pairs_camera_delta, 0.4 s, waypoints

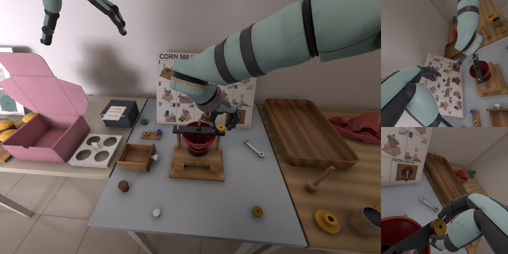R 91 1 472, 1 73 69, 95 -21 22, 31, tips 13 18 104, 20 61 106, 5 62 106. L -193 -166 306, 0 72 69, -87 34 -35, 81, tips 13 25 95, 18 -104 95, 3 -104 96. Base. Camera 498, 0 -73 -69

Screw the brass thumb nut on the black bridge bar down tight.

R: position x=+0 y=+0 z=+0 rotation rx=-0.4 ry=-36.3 rz=-33.7 grip=-1 thumb thumb_x=+0 thumb_y=+0 thumb_z=+0 index index_x=+0 index_y=-1 index_z=+0 middle middle_x=+0 middle_y=-1 middle_z=+0 | L: position x=+0 y=+0 z=+0 thumb thumb_x=+0 thumb_y=+0 thumb_z=+0 index index_x=+0 index_y=+0 index_z=+0 middle middle_x=+0 middle_y=+0 middle_z=+0 | base forward=+0 left=+0 turn_left=+0.0
